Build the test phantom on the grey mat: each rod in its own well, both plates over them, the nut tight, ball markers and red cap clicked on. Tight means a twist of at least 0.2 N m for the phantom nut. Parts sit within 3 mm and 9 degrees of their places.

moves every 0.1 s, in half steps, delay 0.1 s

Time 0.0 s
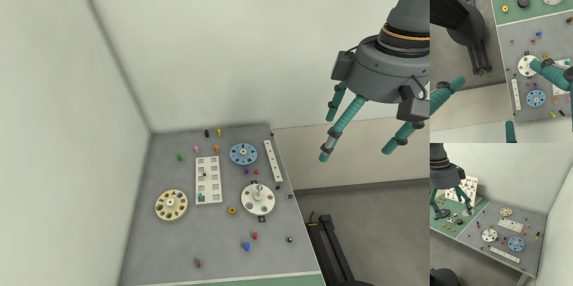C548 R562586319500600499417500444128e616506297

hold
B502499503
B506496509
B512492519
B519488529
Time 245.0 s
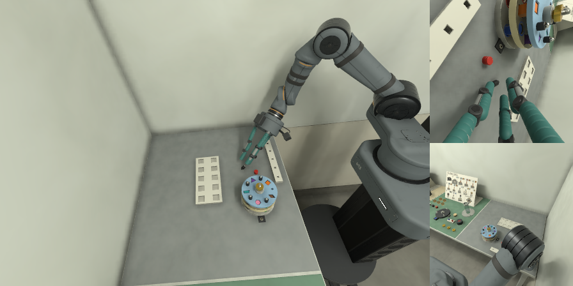C548 R519669374442560444508436423028e581570406

R502500501468520491500
R502500501468520491500
R501500502468518491500
R502502501468518489500
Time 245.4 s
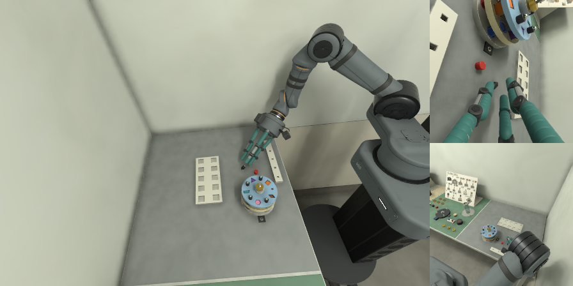C548 R519669374438550440492420441028e580575410

R502502501468518489500
R502502499468516489500
R500502500469514488500
R498502501474512489500
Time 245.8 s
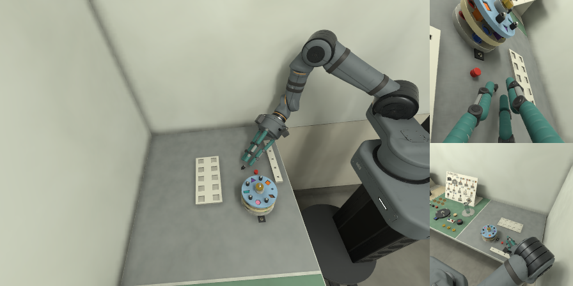C548 R519669374434542437478410463028e578581415

R500502500479508494500
R500500500487504498500
hold
hold
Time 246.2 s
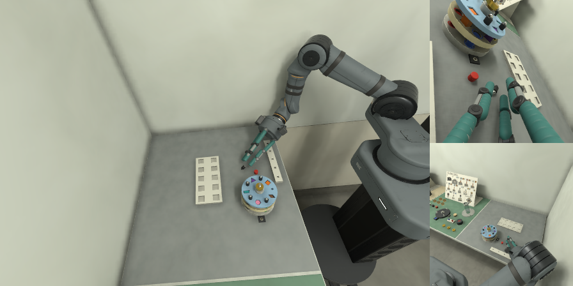C548 R519669374433537435473407474028e578584417

hold
R494500495500502500500
R489500491
R486502487
R486502489
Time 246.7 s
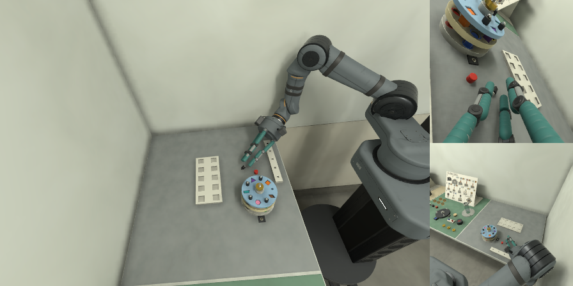C548 R518669373433537436473407474028e576584415

R492504494
R495506497
R498510499
R498514499
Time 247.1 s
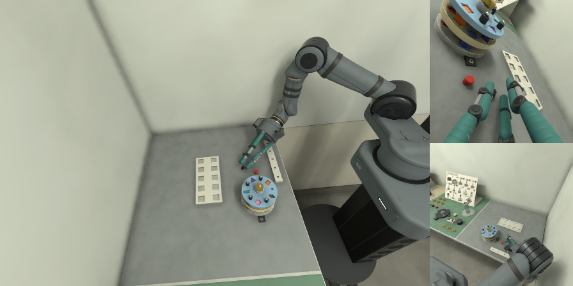C548 R516670372433537436473407474028e574585414

R500516500
R500518500500502500490
R500514500
R500510500
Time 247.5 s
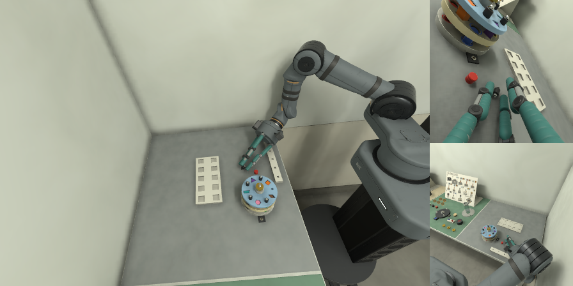C548 R516674371432537436473407475023e573589415

R497508503502500499489
hold
hold
hold
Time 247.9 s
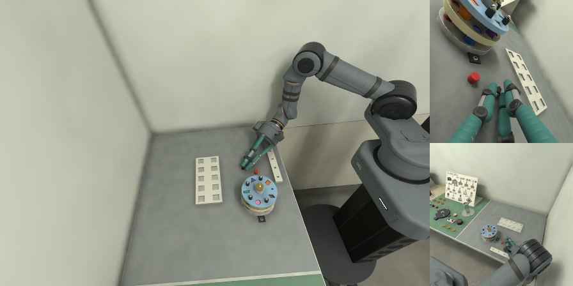C548 R516674371433537436473407475016e573589415

hold
hold
hold
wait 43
R497502503503500497500
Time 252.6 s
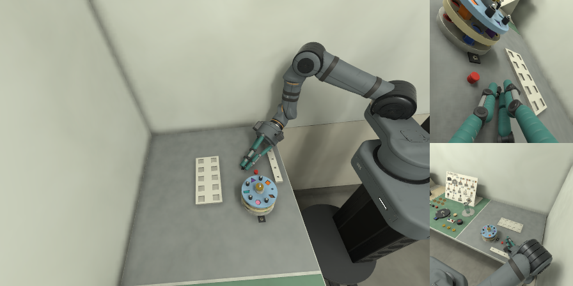C548 R516674371432537436473407475016e573589415

R497494503506500492500
R499490502513502486500
R500486500519500480500
R501488498522500477500
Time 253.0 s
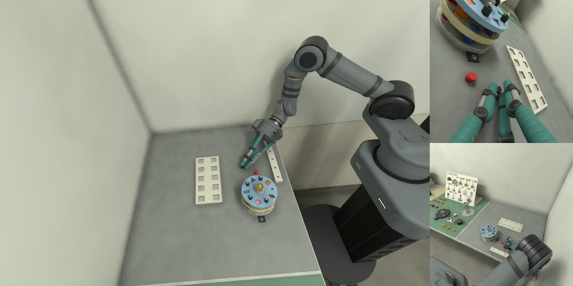C548 R516672372436548440465412467016e573579411

R498490499526500474500
R495490497525500472500
R494490495525500472500
R494494493526500474500
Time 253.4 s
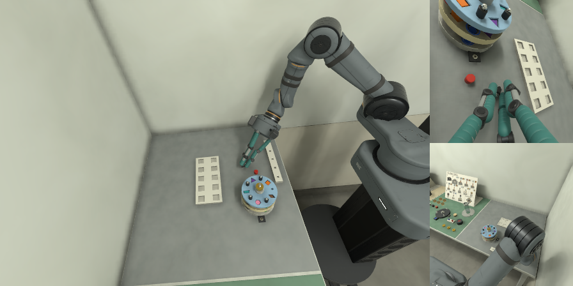C548 R516670371448569450449428453016e573564400

R492496494526500474500
R491498492527500471500
R490498493527500471500
R489500491526500474500
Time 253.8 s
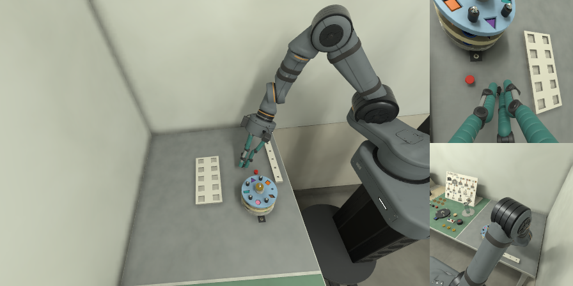C548 R514669369464586464437449441016e569555387

R489500491526500474500
R489500491528500473500
R489502491528500473500
R491504490528500473500
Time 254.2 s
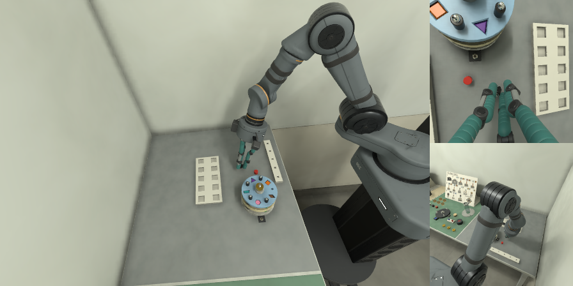C548 R512669367481596481430473434016e561551374

R491504492527500471500
R492504494527500471500
R494504493529500471500
R494504493530500473500
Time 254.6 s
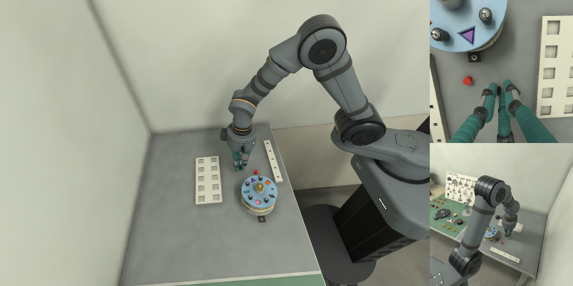C548 R510670365501600499427500431016e551554361

R493506496530500473500
R493508496528500473500
R495508497526500474500
R500508500521500479500
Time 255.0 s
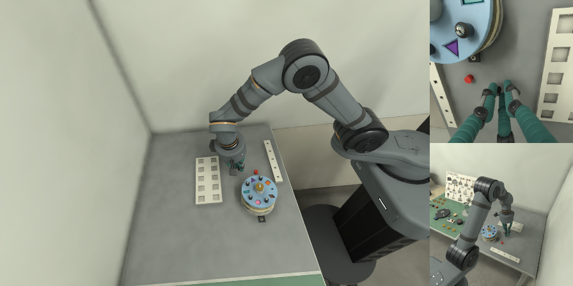C548 R509671364520596518430527434016e540562350

R501508502516500485500
R502506501510500491500
hold
hold
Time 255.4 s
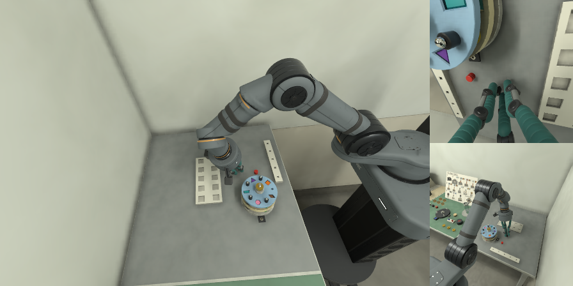C548 R509672364527593526432537437016e535566346

hold
hold
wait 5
R500506500
R500512500498500501500
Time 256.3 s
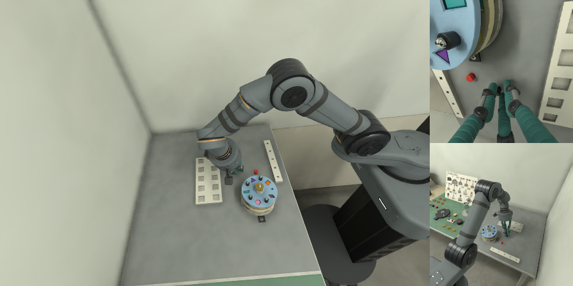C548 R509672364527593525432537436016e535567346

R500514500
R500512500497500503500
R500506500
hold
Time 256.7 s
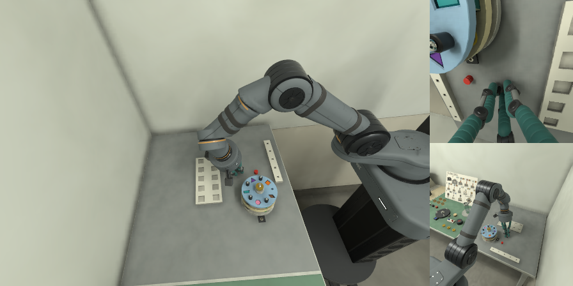C548 R509674364525594524432535436016e535567347

hold
hold
hold
hold
hold
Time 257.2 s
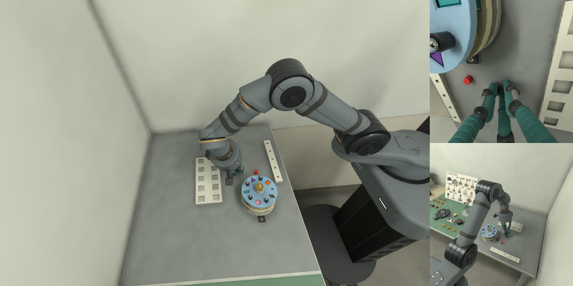C548 R509674364525594524432535436016e535567347

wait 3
R500504500500500500510
R500504500500500500505
hold
hold
R501504502500500500506
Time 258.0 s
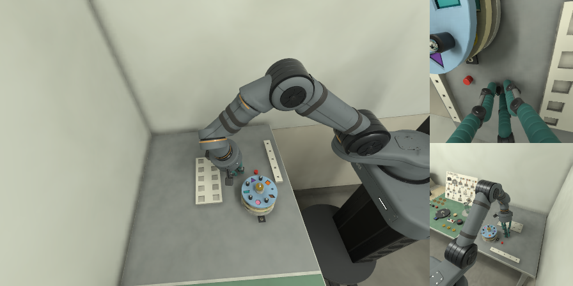C548 R509674364525594524432535436020e535567347

R500500500
R498494501
R494484495
R494476493
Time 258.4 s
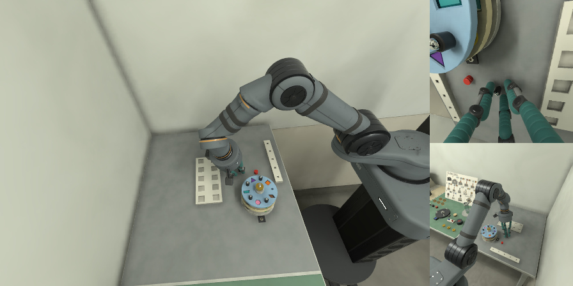C548 R509673364525594524431535436026e536566347

R494474493495500506500
R495478497489500512504
R504480505482500518500
R514482511477500521500
